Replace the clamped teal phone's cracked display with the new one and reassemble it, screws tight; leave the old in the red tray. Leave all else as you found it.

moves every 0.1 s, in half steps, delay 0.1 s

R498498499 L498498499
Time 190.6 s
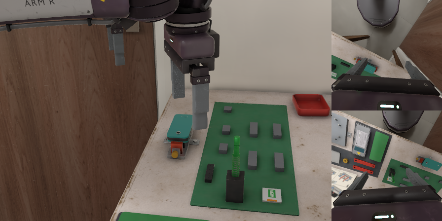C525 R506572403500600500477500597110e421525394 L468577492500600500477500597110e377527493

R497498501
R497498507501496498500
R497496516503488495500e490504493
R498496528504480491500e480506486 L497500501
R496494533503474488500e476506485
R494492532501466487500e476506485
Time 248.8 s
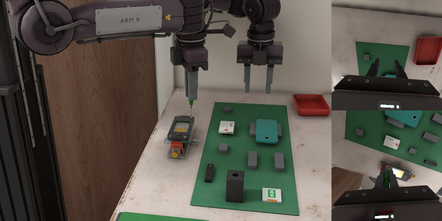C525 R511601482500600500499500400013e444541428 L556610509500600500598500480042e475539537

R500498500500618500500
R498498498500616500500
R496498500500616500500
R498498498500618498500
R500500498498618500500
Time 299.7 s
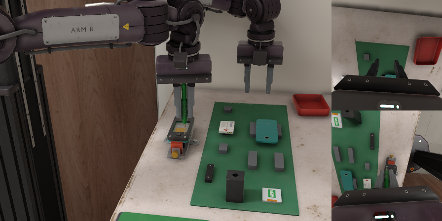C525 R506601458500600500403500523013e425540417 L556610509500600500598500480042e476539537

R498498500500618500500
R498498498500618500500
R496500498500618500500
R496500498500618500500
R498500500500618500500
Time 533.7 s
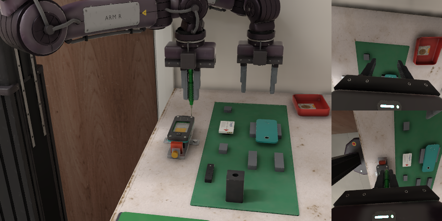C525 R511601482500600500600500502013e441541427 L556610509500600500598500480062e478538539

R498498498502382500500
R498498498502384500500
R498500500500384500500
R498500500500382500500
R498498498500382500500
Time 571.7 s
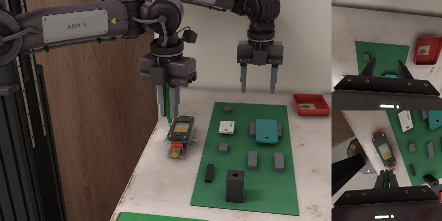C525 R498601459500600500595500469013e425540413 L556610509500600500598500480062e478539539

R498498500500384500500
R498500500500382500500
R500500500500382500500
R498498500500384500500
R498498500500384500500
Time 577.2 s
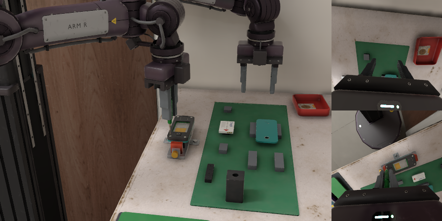C525 R498601459500600500568500573013e428541416 L556610509500600500598500480062e478539539

R496504498500620502500e508500516
R496504498500620500500e500500508
R496504498500620500500e498500506
R496504498500620500500e498500504
R496504498500620500500e498498504
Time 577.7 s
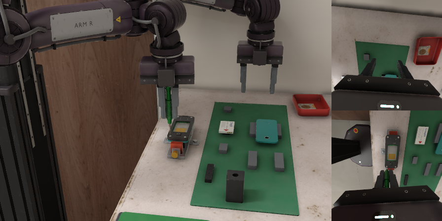C525 R498601459500600501595500470013e429541418 L556610509500600500598500480062e478539539

R496504498498620500500e500498504
R496504498500620502500e500498504
R498504498500610502500e500500502
R498500500498552500500
R498496500500488500500
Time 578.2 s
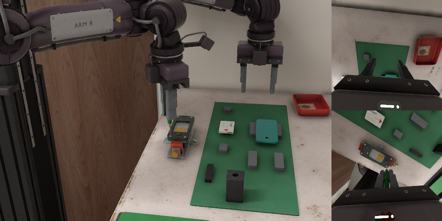C525 R498601460500600500535500406013e429541417 L556610509500600500598500480062e478538539

R498494498500434500500
R498496498500398500500
R498498500502384498500
R498498500502384498500
R498498500500384500500
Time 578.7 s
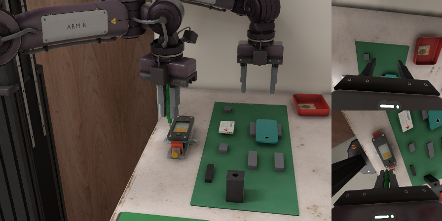C525 R498601459500600500595500469013e425540414 L556610509500600500598500480062e478538539

R498498500500382500500
R498500500502382500500
R498500500502384500500
R498498500500384500500
R498498500500382500500
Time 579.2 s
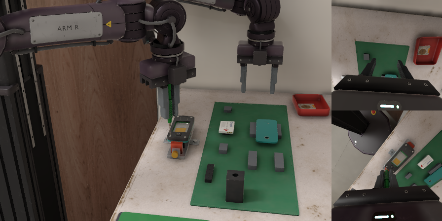C525 R498601460500600500569500572013e421539413 L556610509500600500598500480062e478538539

R498500500500382500500
R498500500500382500500
R498498500500382500500
R498498500502382500500
R498500500502382500500
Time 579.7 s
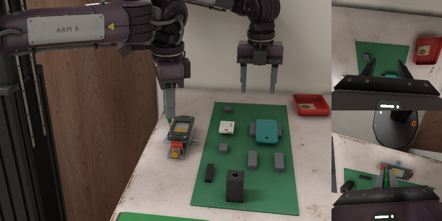C525 R498601460500600500464500593013e420539414 L556610509500600500598500480062e478538539

R498500500500384500500
R498498500500384498500
R498498500500382500500
R498500500500382500500
R498500500500384500500
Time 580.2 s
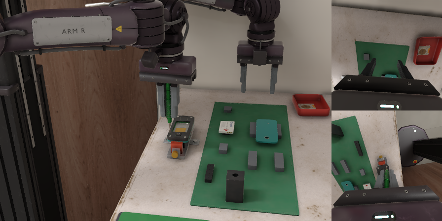C525 R498601460500600500400500508013e423540417 L556610509500600500598500480062e478538539

R498498498500384500500
R498498498500382500500
R496500500500382500500
R498500500500382500500e516502510
R498498500500382500500e506500506
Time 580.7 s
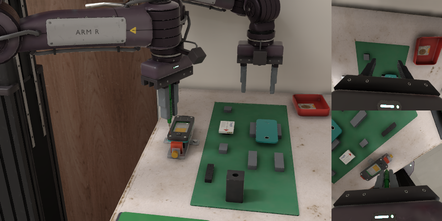C525 R498601459500600500450500414013e427541420 L556610509500600500598500480062e478538539

R496498500500384500500e502500502
R498500498500384500500e502500500
R498500498502382500500e502500500
R498500498502382500500e502500500
R498500500500384500500e506502502
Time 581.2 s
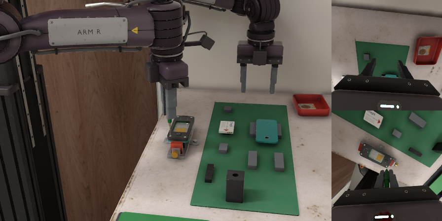C525 R498601459500600500556500417013e427541420 L556610509500600500598500480062e478538539

R498502500500400500500
R498502500500420500500e514502498
R500502498500454500500
hold
hold
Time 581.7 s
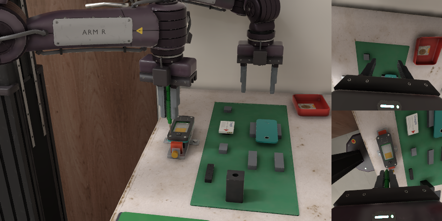C525 R498601459500600500593500463013e429541421 L556610509500600500598500480062e478538539

R496500498500550500500
R496502498500600500500
R496502500500618498500
R496502498500620500500
R498504498500620500500
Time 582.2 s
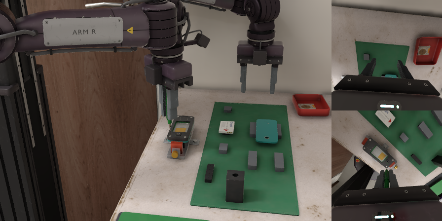C525 R498601459500600500537500407013e424540418 L556610509500600500598500480062e478538539

R496504500498620500500
R496504500498620500500
R498504498500620500500
R498504498500620500500
R498504498500620500500
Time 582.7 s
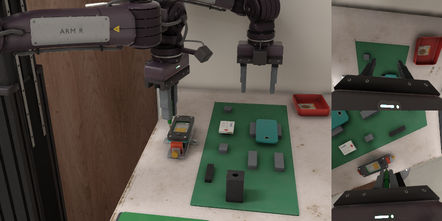C525 R498601460500600500432500427013e421539415 L556610509500600500598500480062e478538539

R498504498500620500500
R498504498500620500500
R496504498500620500500
R498504498500620500500
R498504498498618502500
